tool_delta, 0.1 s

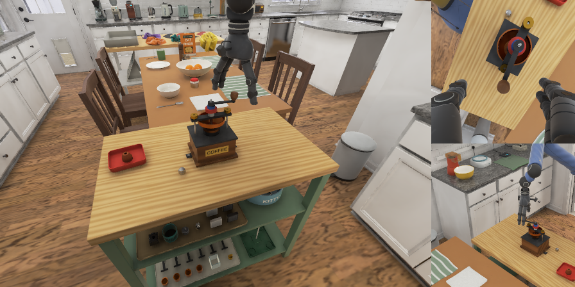R 65 280 657, -1 100 0, -67 -1 74, 147, tips 0 -86 179, 15 84 180, -15 83 181. Base. Head -3 38. Camera 525, 0 62 79, 100 0 0

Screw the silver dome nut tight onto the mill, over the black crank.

R500500500500500500505t500496498i500504498m500505498 E501500
